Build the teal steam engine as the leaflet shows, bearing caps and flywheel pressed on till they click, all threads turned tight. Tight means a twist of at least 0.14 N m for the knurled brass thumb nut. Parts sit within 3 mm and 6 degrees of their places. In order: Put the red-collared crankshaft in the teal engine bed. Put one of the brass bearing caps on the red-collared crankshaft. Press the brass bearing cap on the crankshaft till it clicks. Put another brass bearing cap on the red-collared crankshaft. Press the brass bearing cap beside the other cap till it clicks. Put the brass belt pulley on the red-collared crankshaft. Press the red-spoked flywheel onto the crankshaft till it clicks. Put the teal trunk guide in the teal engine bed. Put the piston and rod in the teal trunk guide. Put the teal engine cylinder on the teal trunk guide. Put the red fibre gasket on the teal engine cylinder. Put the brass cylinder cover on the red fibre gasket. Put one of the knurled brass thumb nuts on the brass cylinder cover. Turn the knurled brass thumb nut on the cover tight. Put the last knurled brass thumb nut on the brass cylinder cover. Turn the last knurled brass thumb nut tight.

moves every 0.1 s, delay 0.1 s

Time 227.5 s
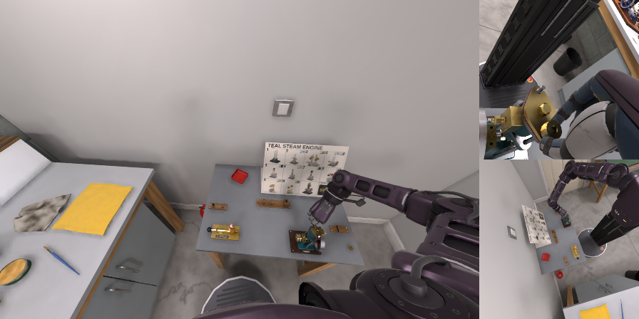C548 R576658307500600500423501436005t512526604i513552605m506536560r491534554l482533548e604575275

R499499500501560500500t502514496m500500497r500500498l501500498
R499499500501560501500t503514496r500500498
R499499500501560501500t504514496m500500497r500500498l500500498
R499499500501560501500
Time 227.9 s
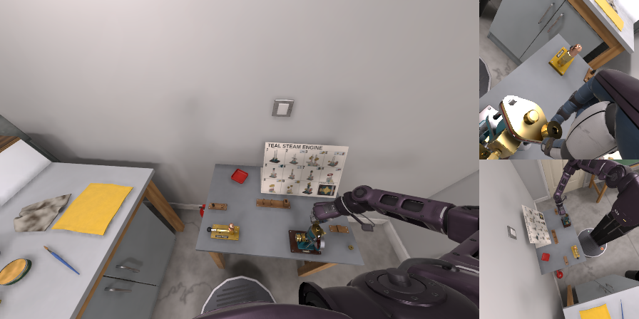C548 R576658308500600500401500513005t511526604i513551605m506536557r492534551l483533546e610568265

R499499499500560500500i502487496m500500497r500500498l500500498
R498499500500560500500
R498499500500551500500
R498499499500531500500m500501499r500501498l500501499
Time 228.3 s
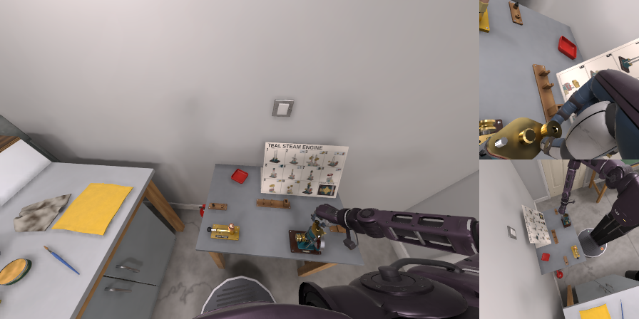C548 R576658308500600501442500581005t512526604i513552605m506536554r492534549l482533544e613560259

hold
hold
Rt503512496i502488496r500501499l500501499
Rt503510497i502490497l500501500
Rt501504499i501496499
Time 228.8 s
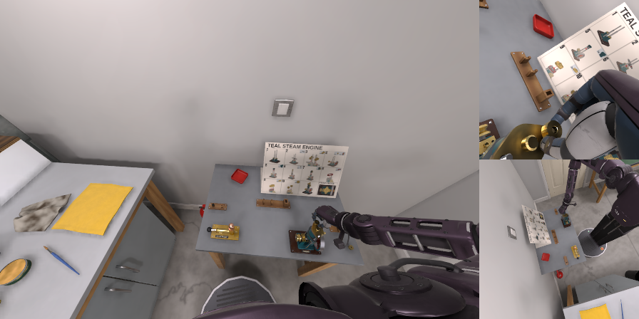C548 R576658307500600501457499590005t512527604i513552605m506537553r492535547l482534543e613560259

R498499500500498500500t500499500i500501500r500499500l500499501
R497499500500481500500t500497500i499503500l500499500
R497499501500459500500t500497500i499503500
R499500501500445499500i500502500
R500500501500441499500
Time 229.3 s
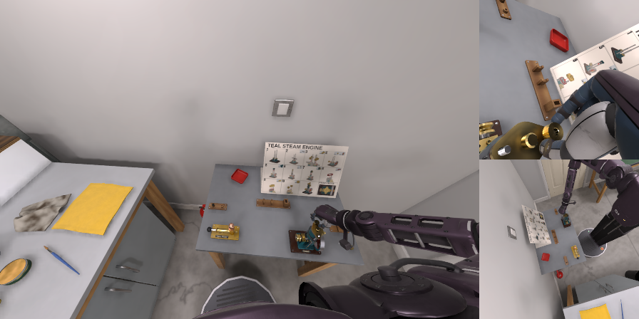C548 R575658308500600501435499576010t512523604i513555606m506537553r492534547l481534543e613560259

R499500500499441499500
R499500500499441499500i500501500m500499504r500500502l500500502
R499500500499440499500t501500500
R499500500499440499500t501503501i500496500m499499509r500500508l501499506e484523526
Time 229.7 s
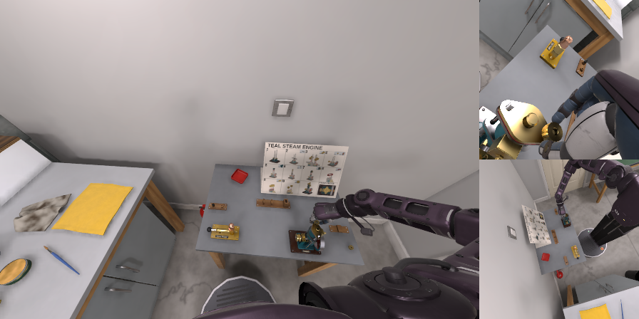C548 R575658307500600501400500503011t512523604i513556606m506537554r492534548l481534543e610568264

R499499500499440499500t501503500i500495499m499500506r500500506
R499499501499442499500t501508498i501490497m500501503r500500503l501500503e481515530
R499499501499459500500t501514495i502486495m500500498r500500498l500501499
R498499501500483500500t501515495i502486495l501500498
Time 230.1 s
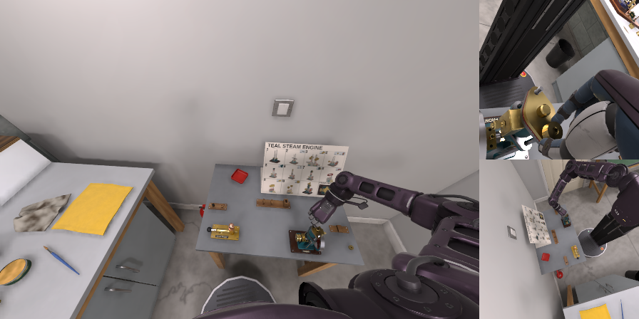C548 R576658307500600501430500428007t513525604i513553605m505536561r492534554l482533549e604576275

R498500500500515500500t499513496m500500497r500500498l501500498
R499500499500541500500m500500497r500500498l501500498
R499499499500555500500r500500498l500500498
R498499500501559500500m500500497r500500498l500500498
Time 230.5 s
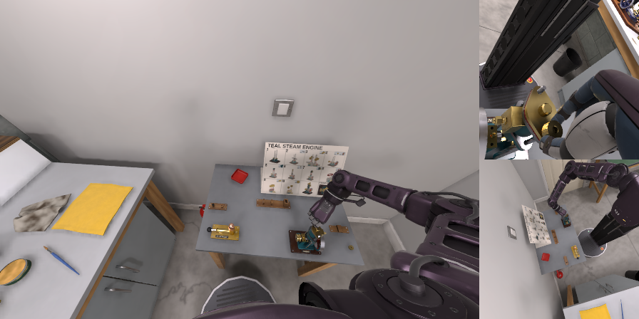C548 R576658307500600500423500436005t513526604i513552605m505536558r492534552l483533547e605575274

R498499501501560500500
R498499500501560500500t502513496m500500497r500500498l500501498
R499499501501560501500
R499499501501560501500
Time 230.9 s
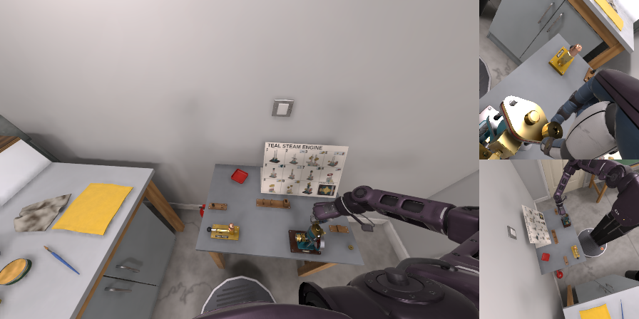C548 R575658307501600500401501513005t512526604i513551605m505536555r492534549l482533544e611567264

R499499501500560500500t503514496i502488496m500501499r499501499l500501499
R499499501500557500500t502512497i502490497
R499499501500540500500t501505499i501495499r500501500
Rt500499500i500500499m500499501r501499501l500499501
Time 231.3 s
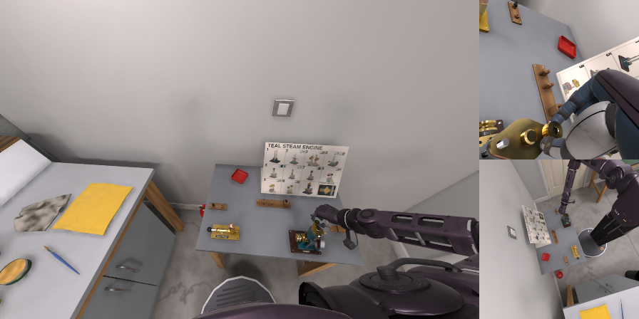C548 R576658307500600500443500582006t512526604i513552605m505537553r491534548l482535543e613560259

R498500501501485499500t500497500i499502500
R498500501501459499500
R499499501500444499500
R499500500499441499500
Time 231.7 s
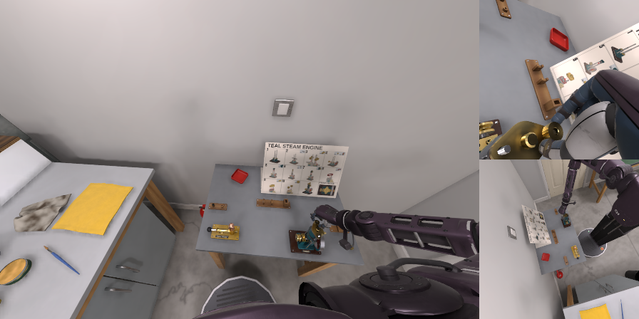C548 R576658308500600501435499576009t512523604i513554605m505536554r492533549l482534544e613560259

R499500500499440499500
R499500500499439500500t500499500m500500502r500500501l500500501e489524522
R499499500499440500500i500501500m500500504r499500503l500499503
R499499501500440499500t501504500i501497500m500500508r499500507l500499506
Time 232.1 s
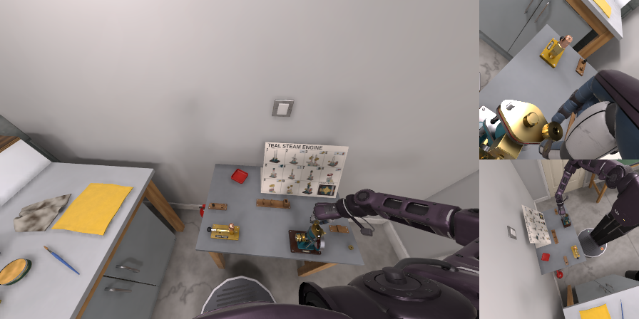C548 R576658307500600501400500504009t512523604i513554605m505536554r492533549l482534544e610568264

R499500500500440499500t501505499i501496499r499500505
R499500500499440499500t501502500i500498500e481515529
R499499500499459499500t500503499i500497499
Rt500509498i501492498m500501498r500501499l501501499
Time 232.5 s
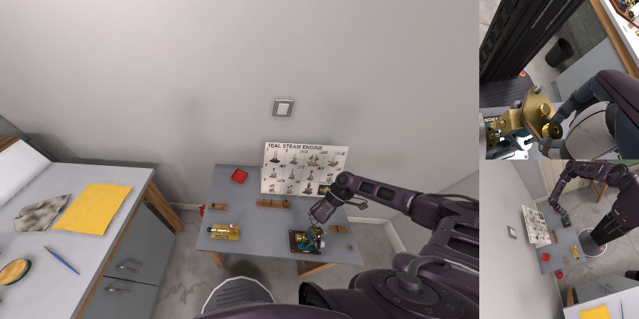C548 R576658307500600501430500429007t513524604i513553605m506536562r491533555l482533550e604575275

R499500500500514499500t500514496i502486495m500500497r500500497l501500498
R499500499500540500500
R499499499500556500500t500513496i502486495m500500497r500500498l501500498
R499499500500559501500i502487496r500500498l501500498
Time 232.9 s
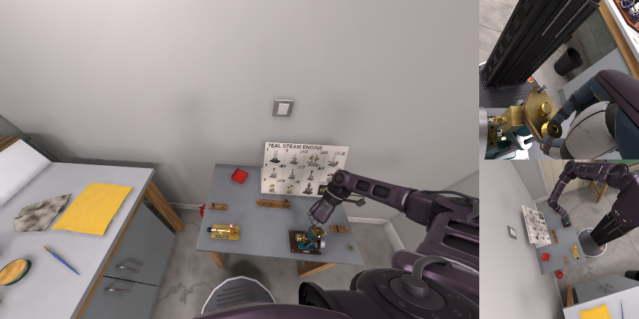C548 R576658307501600500423501436005t512526604i513552605m506536560r491533553l482533548e605575274

R499499500501559501500t502514496m500500497r500500498
R499499500501559500500t503514496m500500497r500500498l500500498
R498499500501560500500
R498499500500561501500m500500498r500500498l500500498
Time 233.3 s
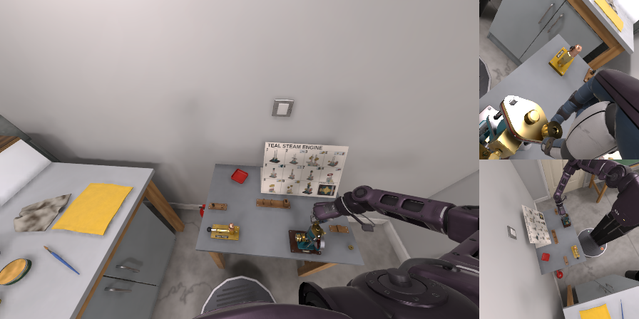C548 R576658308501600500401501512005t511526604i513552605m506536556r492533551l483533546e611566264

R498499500500561501500
R498499500500559500500m500501498r500501498l500501498
R499499500500541499500
R499499500500519499500
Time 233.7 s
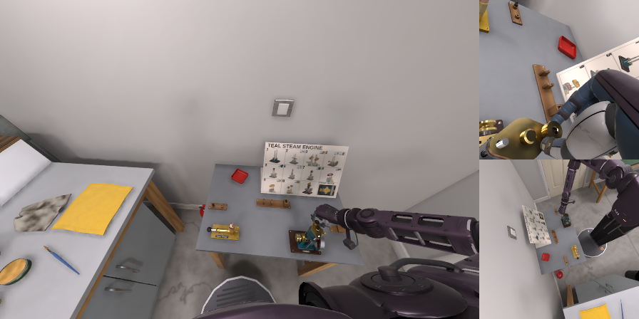C548 R576658308500600500443500582005t511526604i513552605m506537554r492533549l482533544e613560259

hold
hold
R498500500t503511496i502489496r500501499l500501500
R498500500500496500500t501505499i501495499
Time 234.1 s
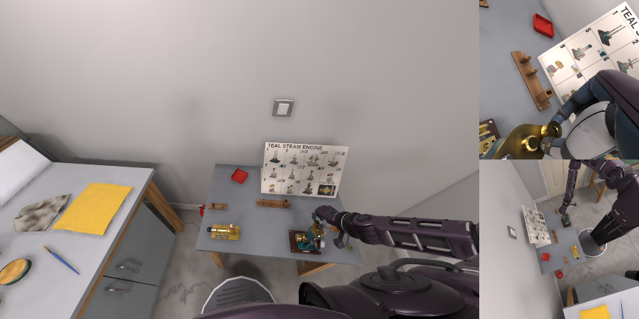C548 R576658307500600500457500590005t512526604i513552605m506538553r492534548l482534543e613560259

R498499500500477500500t500499500i500501500r500499500l500499500
R498499500500455500500t500497500i500503500r500499501l500499500
R498500500500443500500t500497500i500503500
R499500500499440499500
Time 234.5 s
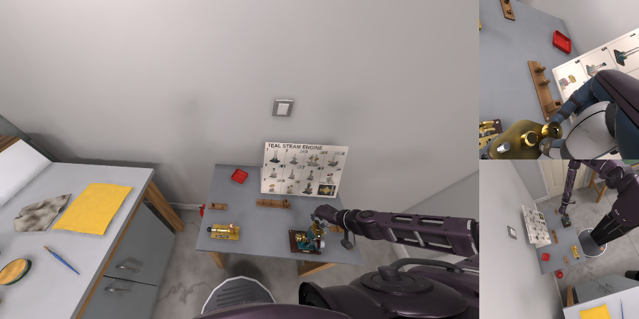C548 R576658308500600501432499573009t512524604i513554605m506538553r492534548l482534543e613560259

R499500501499440499500
R499499501500440499500m500499503r500500502l501500501
R499499500500441500500m500500505r500500503l501499504
R499500500499441500500t501504500i500496500m499499509r500500507l501499507
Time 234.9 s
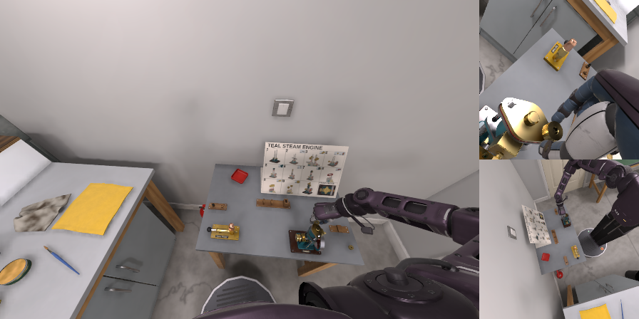C548 R576658307500600501400500499011t512523604i513556605m506537554r492534549l482534543e610568265

R498500500499440499500t501505499i500496499m499500506l500500505
R498499501500444499500t501504500i500497500m500500504l500500503e482514529
R498499501500464499500t500504499i500496499
R498499501500489499500t500509497i501491497m500500498r500500498l500500498
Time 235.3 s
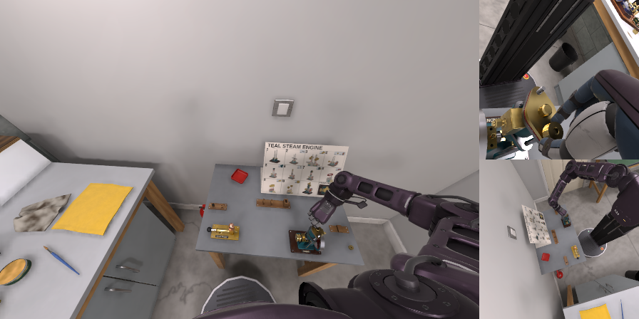C548 R576658307500600501432500426007t513525604i513553605m505537561r492534555l482533550e604576275

R499500500500520500500t500511497i502487496
R499500499500544500500t499506499i501493498m500500497l501500498
R499499500500557500500t499504499i500495499m500500497r500500498l501500498
R499499500500559500500t501506498i501494498r500500498
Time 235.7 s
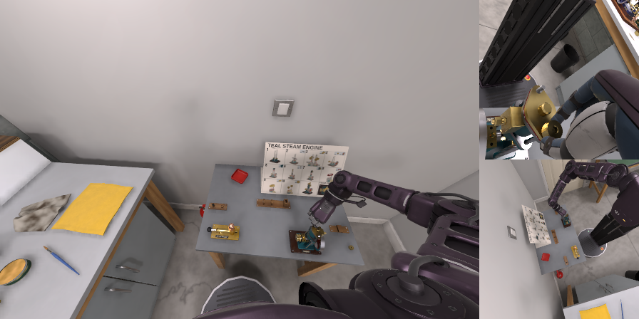C548 R576658307500600501421501439006t512526604i513552605m505537560r492534553l482533548e605575273

R499499500501560501500t502508498i501492498m500500497r500500498l500500498
R498499500501560501500t502510497i501491497r500500498l500500498
R498499500501560501500t502511497i501490497m500500497r500500498
R499499500500560500500t503513496i502489496r500500498l500501498
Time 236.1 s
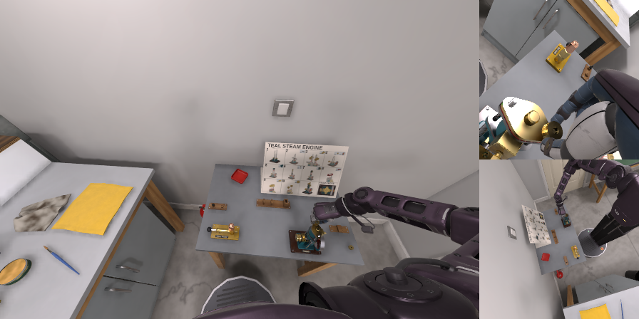C548 R576658307500600500401500517006t512526604i513552605m505537556r492534551l482533546e611566263

R498499501500558500500i502488496m500500498r500500498
R498499501501555500500t503511497i502489497
R498499500500538500500t500504499i500495499r500501500
Rt499500500i499501500m500500501r500500501l500499501
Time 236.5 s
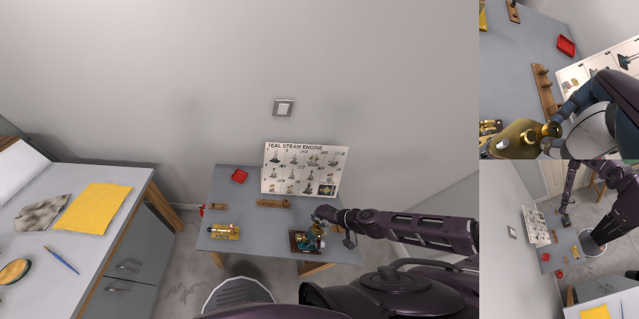C548 R576658308500600501444499583006t512526604i513551605m505537554r492534549l482534544e613560259

R498500501500485500500t500497500i500503500
R498500501500460500500
R499499500500445500500i500501500
R499499500500441499500
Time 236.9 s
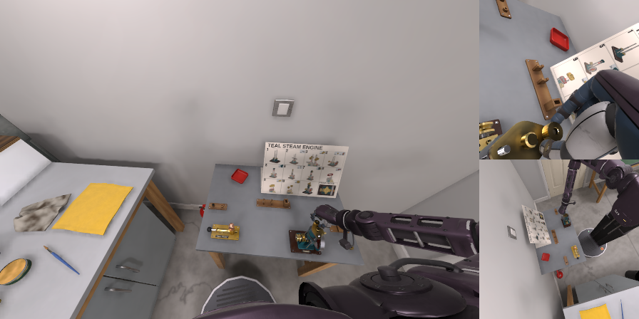C548 R576658308500600501435499576010t512523604i513554605m505537555r492534550l482533545e613561259

R499499500500440499500i500501500m500500502r500500502l500500501
R498500500500440499500i500501500m500500504
R499500500499440499500i500501500l500501503
R499500500499440499500t501502501i500496500m500500506r499500505l500500505
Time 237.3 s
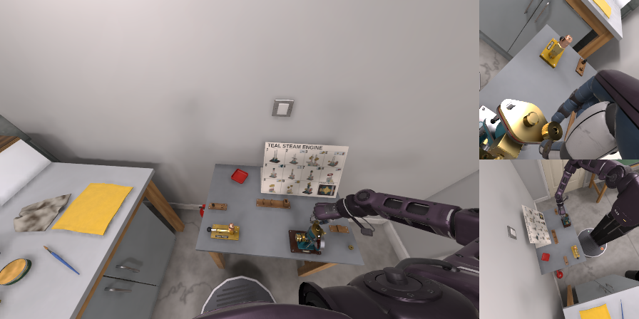C548 R576658307500600501400500504010t512523604i513555605m505537556r492533551l482533545e610567264

R499499501499440499500t501503500i500496499r499500504l500500504e481522530
R498499501499441499500t501501500i500498500
R498499501499459499500t500503499i500496499
R499500500500483500500t500509498i501491498m500500498r500501498l501500499e494502511
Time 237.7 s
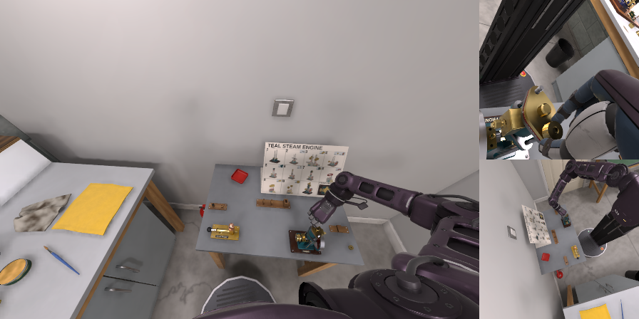C548 R576659307500600501430501429008t513524604i513554605m506537562r491533555l482533550e604576275

R499500499500514500500t501514496i502486495m500500497r500500497l501500498
R499499499500540500500i502486495
R499499499500555500500t501514496i502485495m500500497r500500498l501500498
R499499499501560500500i502487496r500500498l501500498
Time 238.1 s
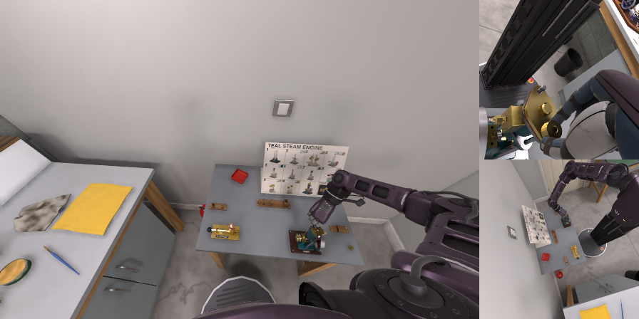C548 R576659307500600500424500435005t512526604i513552605m506537560r491534553l482533548e605575274

R499499500501560500500t503514496m500500497r500500498
R499499500501561501500r500500498l500500498
R498499500501560501500
R499499500500561501500m500500498r500500498l500500498
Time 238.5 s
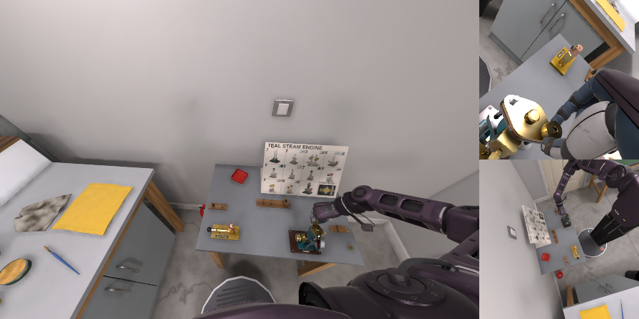C548 R576659308501600500401501512005t512526604i513551605m506537557r492534551l483533546e611567264

R498499500500560501500
R498499500500559500500t503513496i502488496m500500498r500501498l500501498
R498499499500541500500t503512496i502489496m500500498
R498499499500519499500t503511497i501490497m500501498
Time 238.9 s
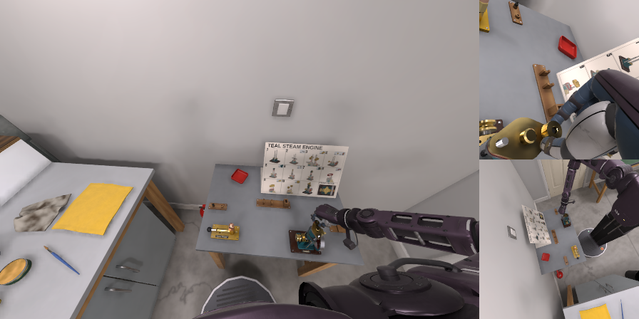C548 R576659308500600500443500582005t512526604i513552605m506537555r492534549l482533544e613560259

Rr500501499l500501499
Rt503512496i502487495
Rr500501499
Rt503511497i502488496r500501499
